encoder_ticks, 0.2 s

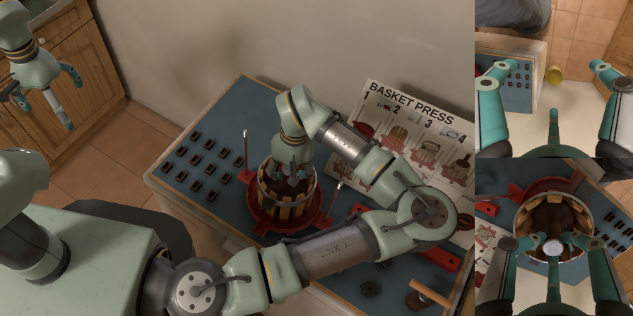R joints 100 64 -92 123 -121 115 131, 396 -314 194, 0 0 -100, 35 94 0, 25, tips 0 -22 146, 18 10 146, -17 10 146. L joints 111 47 -76 119 -115 138 132, 376 216 342, -1 0 -100, -28 96 0, 123, tips 0 69 147, 60 -35 147, -60 -35 146. Torso joints 406. Base. Camera -65 -316 990, 51 14 -85, 22 -97 -3
3187,2781,1001,3445,677,3353,3539,25,0,-22,146,18,10,146,-17,10,146,3306,2585,1185,3399,741,3617,3545,123,0,69,147,60,-35,147,-60,-35,146,406,0,0,2048

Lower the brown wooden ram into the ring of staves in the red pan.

3164,2784,998,3450,667,3332,3552,11,0,-1,136,-5,-6,131,6,-5,131,3306,2586,1185,3399,741,3617,3545,123,0,69,147,61,-34,147,-61,-35,147,406,0,0,2048
